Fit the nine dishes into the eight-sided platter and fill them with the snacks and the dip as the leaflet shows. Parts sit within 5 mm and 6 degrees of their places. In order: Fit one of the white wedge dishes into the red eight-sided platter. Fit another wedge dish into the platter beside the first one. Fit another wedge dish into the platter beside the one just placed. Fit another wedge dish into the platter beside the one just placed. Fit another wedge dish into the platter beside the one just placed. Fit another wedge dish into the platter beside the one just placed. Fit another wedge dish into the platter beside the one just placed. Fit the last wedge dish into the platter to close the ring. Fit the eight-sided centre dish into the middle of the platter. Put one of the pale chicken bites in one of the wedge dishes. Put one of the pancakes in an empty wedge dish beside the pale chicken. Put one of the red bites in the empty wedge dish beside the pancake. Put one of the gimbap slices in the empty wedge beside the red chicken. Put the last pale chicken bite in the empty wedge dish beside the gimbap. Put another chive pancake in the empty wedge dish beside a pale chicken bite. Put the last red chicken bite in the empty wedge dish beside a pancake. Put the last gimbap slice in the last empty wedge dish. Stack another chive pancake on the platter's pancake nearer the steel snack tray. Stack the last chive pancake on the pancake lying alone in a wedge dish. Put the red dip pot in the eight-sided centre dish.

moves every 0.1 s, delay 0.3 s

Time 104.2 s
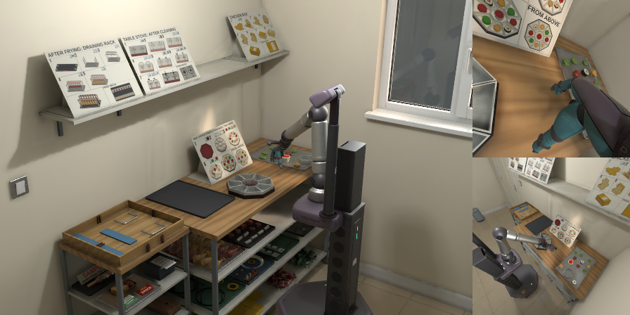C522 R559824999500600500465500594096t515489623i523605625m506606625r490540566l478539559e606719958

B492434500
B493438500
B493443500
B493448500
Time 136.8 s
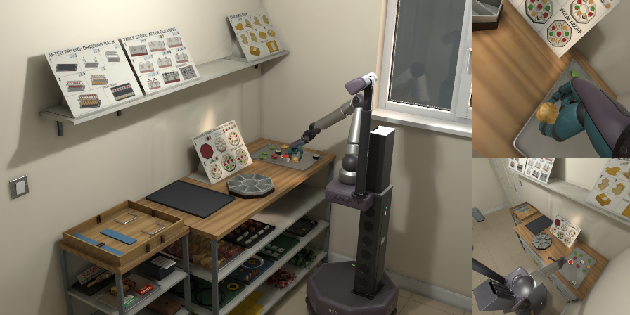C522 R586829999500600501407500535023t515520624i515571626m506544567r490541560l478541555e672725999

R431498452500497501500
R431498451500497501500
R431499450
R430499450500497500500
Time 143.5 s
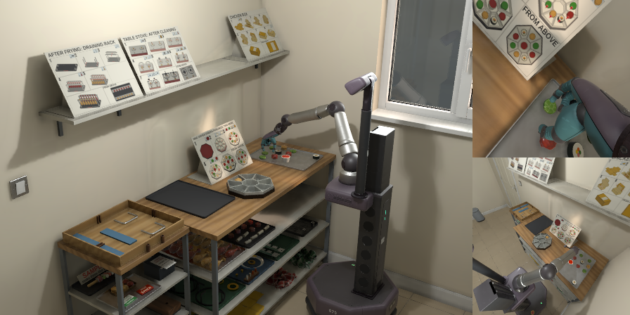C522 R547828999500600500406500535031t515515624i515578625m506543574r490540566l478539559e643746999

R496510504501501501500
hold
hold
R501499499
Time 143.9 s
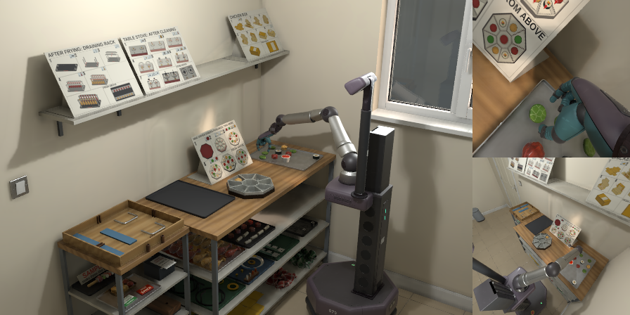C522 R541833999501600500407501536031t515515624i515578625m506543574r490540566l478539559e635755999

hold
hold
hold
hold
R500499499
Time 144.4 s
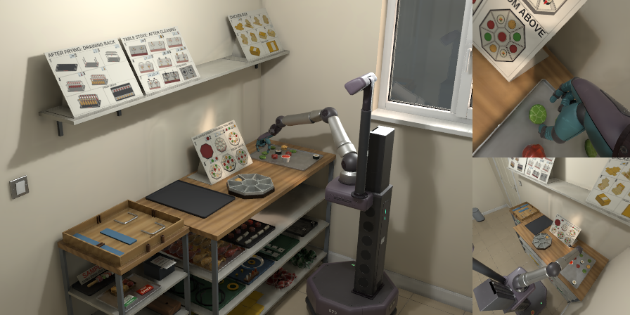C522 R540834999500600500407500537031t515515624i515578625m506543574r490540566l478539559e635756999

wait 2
R499505498t500498500i500503500
R499512497
R498519497
R499522497
R499520498
R500516498
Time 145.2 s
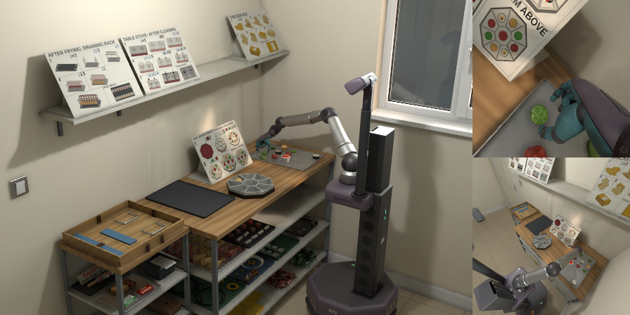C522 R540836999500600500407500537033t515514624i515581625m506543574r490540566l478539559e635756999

R500509499
hold
hold
hold
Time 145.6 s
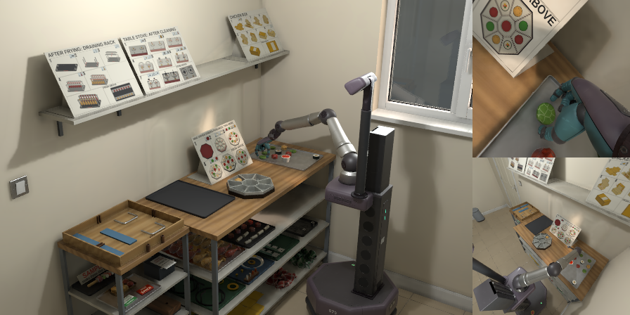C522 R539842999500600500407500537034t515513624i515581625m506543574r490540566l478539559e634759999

hold
Rt500505500i500495500
hold
Rt500505500i500495500
Rt500504500i500496500
Rt500504500i500496500
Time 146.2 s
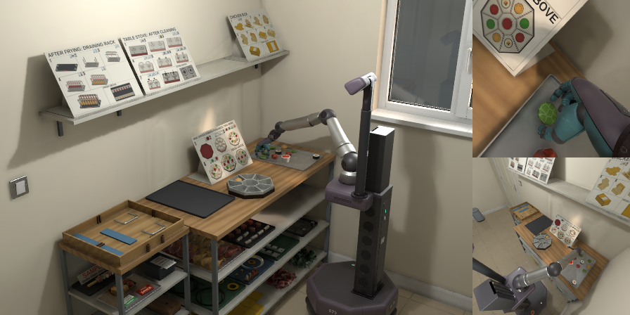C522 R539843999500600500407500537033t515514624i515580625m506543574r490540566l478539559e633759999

Ri500496500
Rt500501500i500499500
Rt500504499i500495499m500500498r500501498l501501499
Rm500500497r500500497l501500497
Rt501506499i501494499m500500497
R501494499i501495500m500500497r500500497l500500498
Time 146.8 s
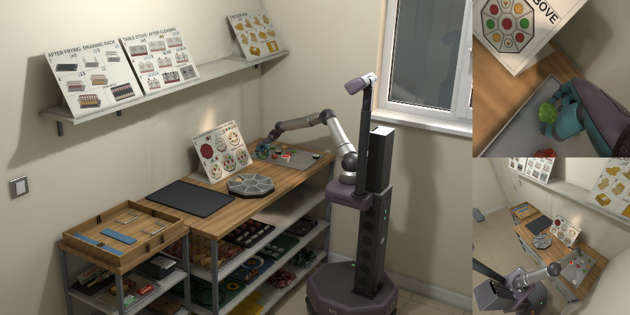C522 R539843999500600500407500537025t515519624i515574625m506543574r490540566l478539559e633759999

R501484499m500500497r500500497l500500498
R504471496500497500500t500505500m500500497l500501498
R510461491500491500500t500505499i500495499m500500497r500501498
R522462478499483499500
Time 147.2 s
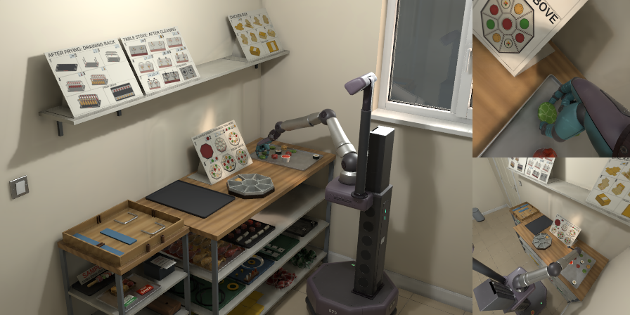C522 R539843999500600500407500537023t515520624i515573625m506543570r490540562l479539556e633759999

R536472462499475499500t500506499i500494499m500501499r500501499l500501499
R537484445499468500500
R525492430499465500500e542491501
R505497422499463500500r500501499
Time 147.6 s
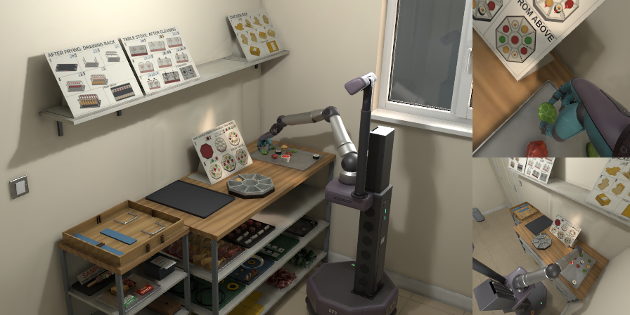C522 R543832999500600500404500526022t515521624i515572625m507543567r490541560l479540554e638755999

R486498419499463500500
R473499420499463500500
R465499421499463500500
R462499422499463500500
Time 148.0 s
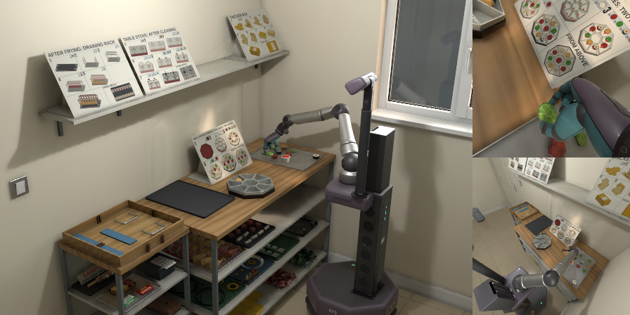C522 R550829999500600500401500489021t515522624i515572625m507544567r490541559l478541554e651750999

R461500423499463501500
R461499424500463501500
R461499424500464500500
R462499426500465500500
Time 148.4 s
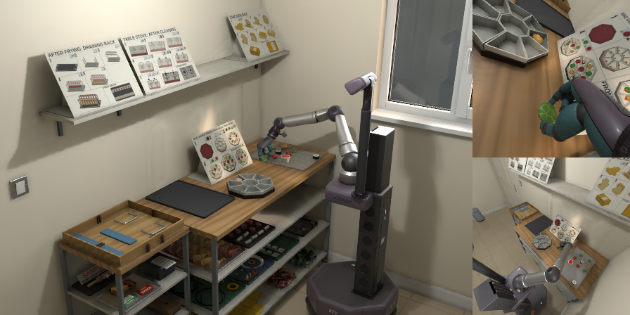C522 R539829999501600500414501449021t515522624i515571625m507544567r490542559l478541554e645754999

R464499431499467500500
R469500439499471500500e446525484
R473501447499475501500e452524483
R479504458500481501500e461520484
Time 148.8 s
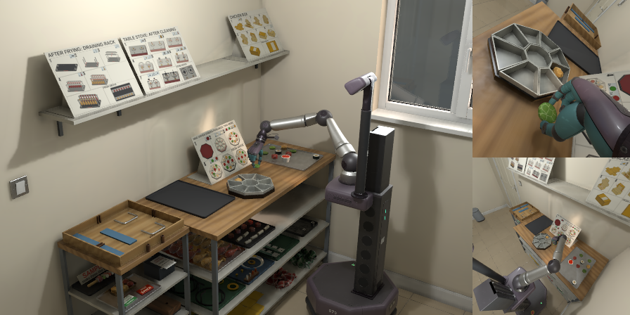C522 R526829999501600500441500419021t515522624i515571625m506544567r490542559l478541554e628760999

R485508469500486500500
R491509480500492500500
R496506489
hold
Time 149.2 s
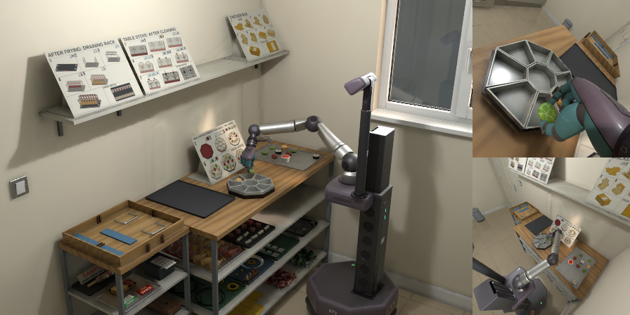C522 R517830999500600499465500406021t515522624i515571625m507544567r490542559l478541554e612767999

hold
hold
hold
hold
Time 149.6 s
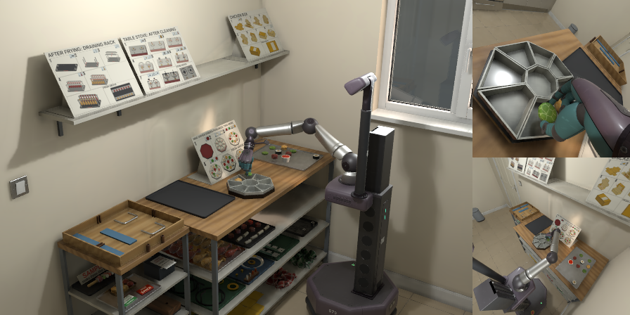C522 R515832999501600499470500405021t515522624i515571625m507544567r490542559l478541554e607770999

hold
R502499501
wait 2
R501499500500499500500
R501499500
hold
R501501500
R501507501
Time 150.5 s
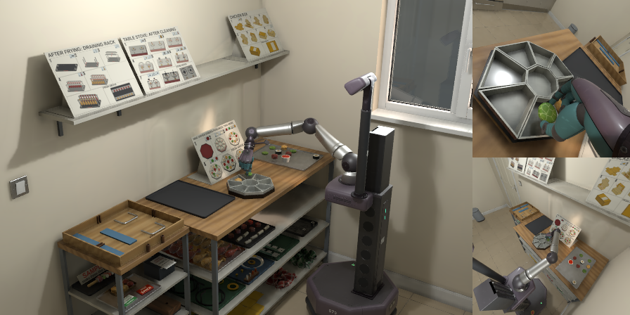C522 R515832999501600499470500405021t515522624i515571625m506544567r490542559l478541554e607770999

R500514501501501501500
R500518501
R501517501
R501511500
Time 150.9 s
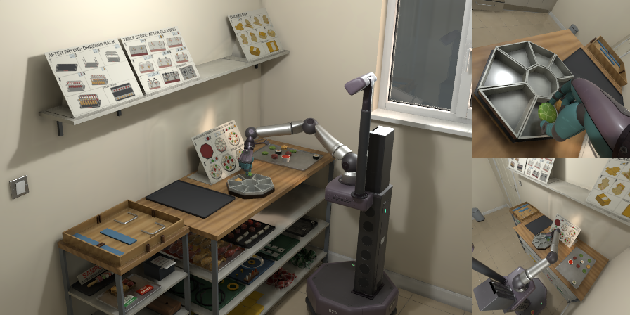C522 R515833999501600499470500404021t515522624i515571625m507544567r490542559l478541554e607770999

hold
R501501500
hold
hold
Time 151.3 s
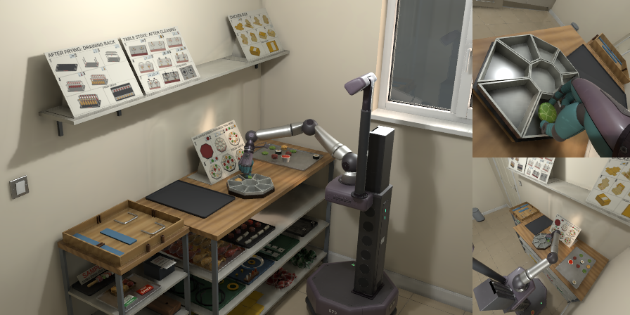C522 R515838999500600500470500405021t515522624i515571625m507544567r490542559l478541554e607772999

R501498500t500503500i501497500
R501497500t500501500i500499500
R501495500t500498500i500502500
R501493500t500496500i500504500
R502485501t500496500i500504500
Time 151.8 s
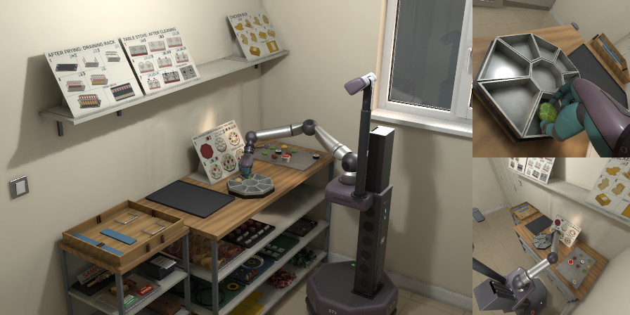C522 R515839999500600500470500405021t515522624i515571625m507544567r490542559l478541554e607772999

R503477504500502500500m500500501r500500501l500500501
R510473519500507500500i500502500m500499504r500500502l500500502
R519476537500512500500t500499500m500499505
R528484557500519500500i500501500m500500505r500500502
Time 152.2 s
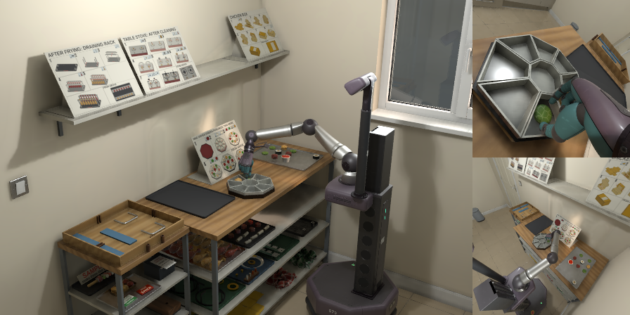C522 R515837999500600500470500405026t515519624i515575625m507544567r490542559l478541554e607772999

R535492570500523500500m500500504r500500502l500500502e550487525
R538497577499526500500
R539498579499526500500r500500502
R539499579500526500500r500500502l500500501
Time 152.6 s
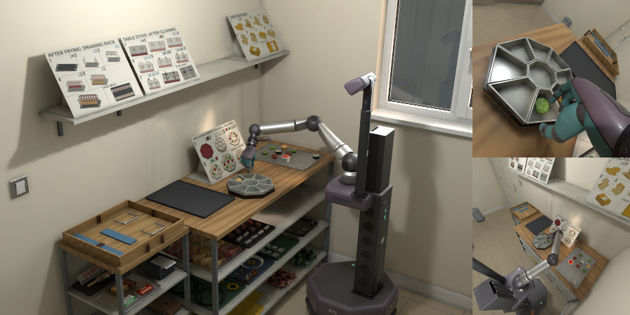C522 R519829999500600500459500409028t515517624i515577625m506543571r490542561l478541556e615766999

R538500579500527500500
R538500579500527500500r500500502
R539500579500527500500r500499501l501499501
R539500579500526500500r500499501
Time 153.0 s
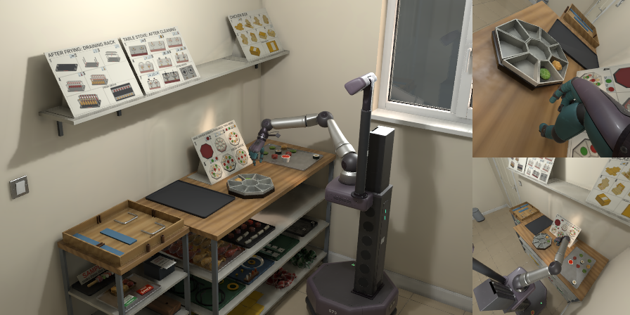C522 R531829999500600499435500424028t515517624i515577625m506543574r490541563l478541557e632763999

R539499578501526500500r500499501
R536499574501525500500l500499501e524504507
R534500568500524500500
R529504560500521500500
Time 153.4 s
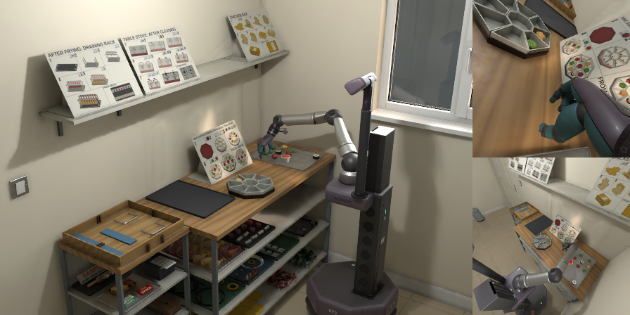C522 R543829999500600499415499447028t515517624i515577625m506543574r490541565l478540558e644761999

R525508550500517500500
R517513535501512500500
R511516521501508500500
R506513510501505500500
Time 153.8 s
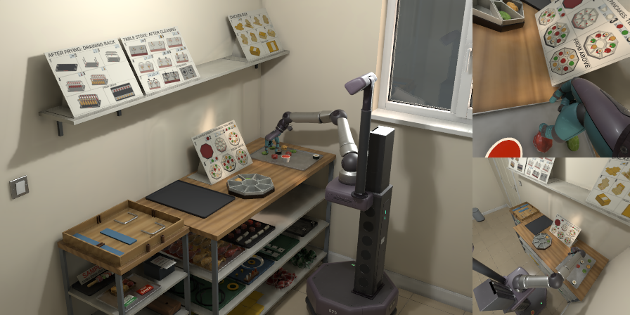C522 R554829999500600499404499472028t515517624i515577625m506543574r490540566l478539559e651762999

hold
hold
hold
hold
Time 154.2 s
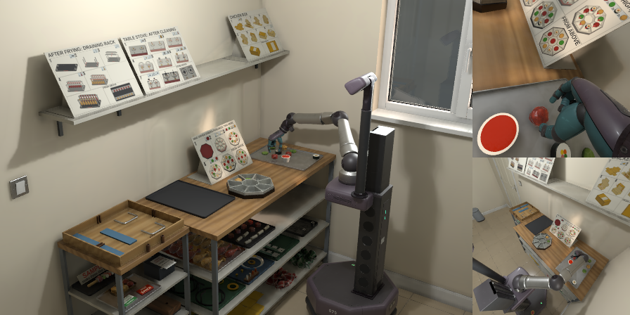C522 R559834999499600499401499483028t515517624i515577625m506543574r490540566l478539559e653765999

hold
hold
R499499498
R499499497
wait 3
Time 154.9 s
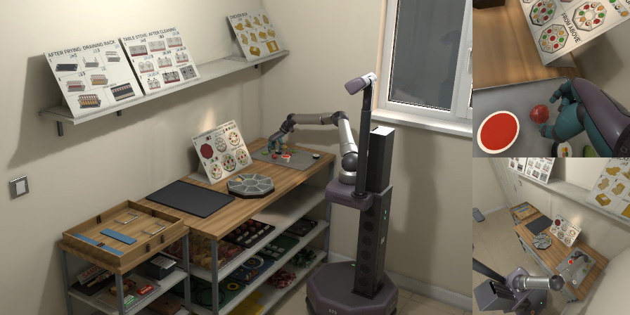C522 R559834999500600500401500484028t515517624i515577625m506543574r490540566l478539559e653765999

hold
R502507498t500496500i500504500
R502515498
R502520498500500499500
R501518498
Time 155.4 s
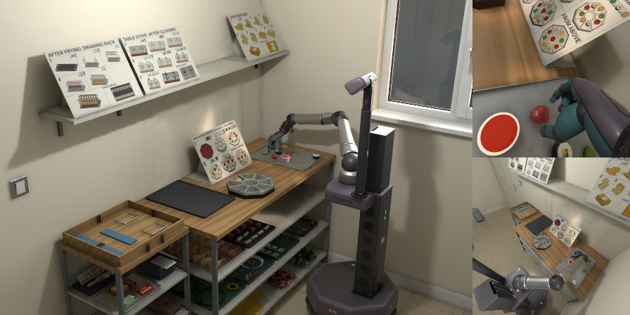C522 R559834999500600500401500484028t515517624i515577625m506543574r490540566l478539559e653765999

R501511498
hold
R501501499
hold
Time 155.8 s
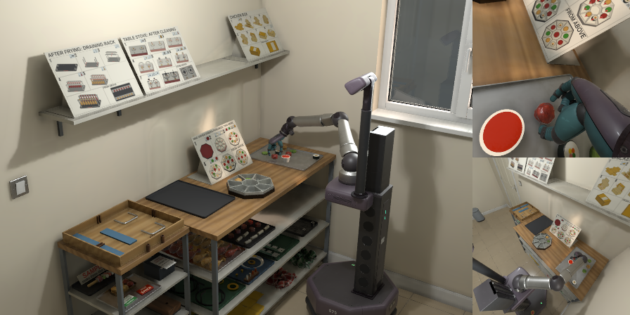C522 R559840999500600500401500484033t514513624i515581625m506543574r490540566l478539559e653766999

hold
Rt500506500i500495500
hold
Ri500495500
Rt500504500i500495500
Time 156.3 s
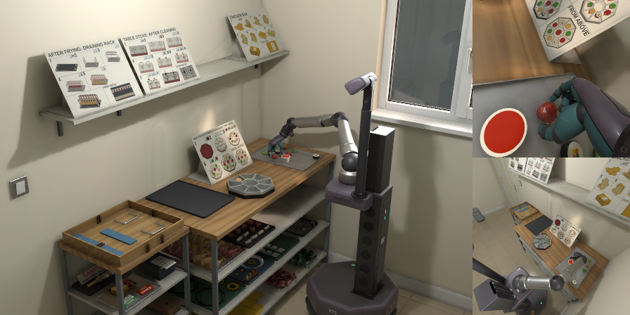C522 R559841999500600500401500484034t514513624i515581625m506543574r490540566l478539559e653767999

Rt500503500i500495500
Rt500503500i500495500
Rt501500500i500498500
Rt501505499i501495499m500500498r500500498l501500499
Rm500500497r500500497l501500497
Rt500507499i501494499m500500497
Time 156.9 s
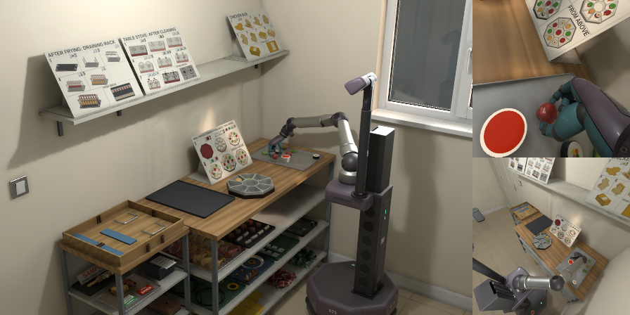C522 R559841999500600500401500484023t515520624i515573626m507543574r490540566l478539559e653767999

R500493499m500500497r500500497
R500483499m500500497r500500497l500500498
R499470493500499500500m500500497
R496460483500498500500
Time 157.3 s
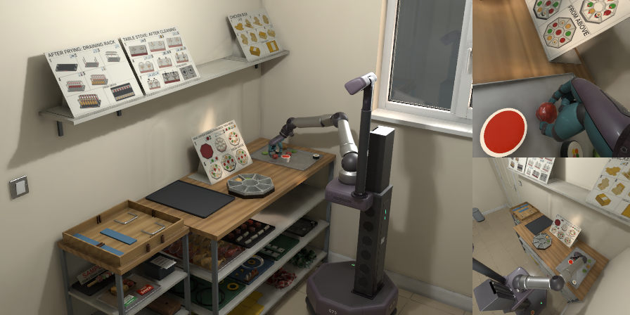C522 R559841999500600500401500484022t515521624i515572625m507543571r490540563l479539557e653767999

R491462465500496500500m500501498r500501498l500501499
R484473443500494500500
R479486426499493500500
R477494417499492500500e500475482
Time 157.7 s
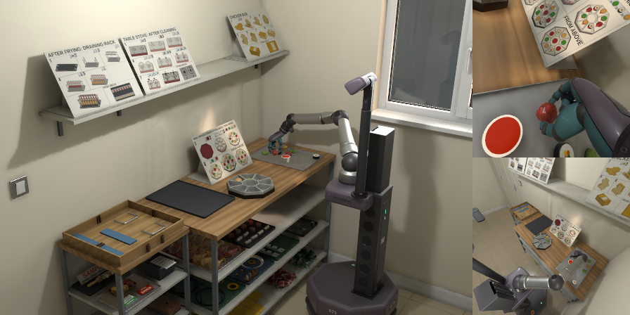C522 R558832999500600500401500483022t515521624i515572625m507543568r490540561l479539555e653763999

R477497414500492500500
R477498414500492501500
R476498413500492501500
R476499414500492501500
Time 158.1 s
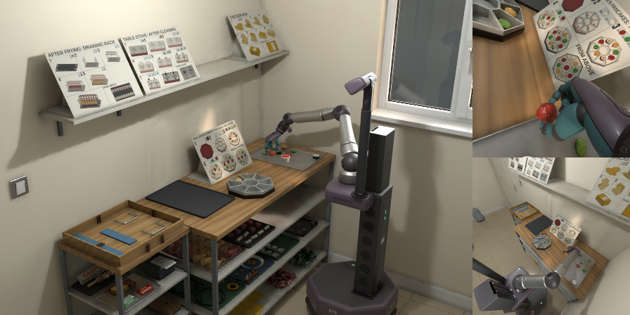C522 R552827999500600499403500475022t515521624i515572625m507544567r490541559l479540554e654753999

R476499413500492500500
R477499414499492500500
R478499416499492500500
R479499420499493500500
